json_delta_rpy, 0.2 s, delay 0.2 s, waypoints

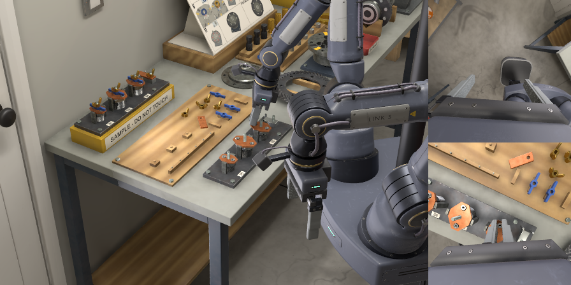R 251 -401 68, 22 -6 -97, -26 -96 0, 10. L 342 285 309, 0 0 -100, 0 -100 0, 110. Base. Camera 718 1267 1210, -17 -80 -58, -98 21 -1

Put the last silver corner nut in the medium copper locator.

{"right": {"position": {"x": -1.2, "y": 0.9, "z": -0.3}, "rotation": {"roll": 1.1, "pitch": 3.5, "yaw": 0.0}, "grip": 0.00}, "left": {"position": {"x": -0.4, "y": 0.2, "z": 0.6}}, "base": {"forward": 0.1, "left": 0.1, "turn_left": 0.0}}
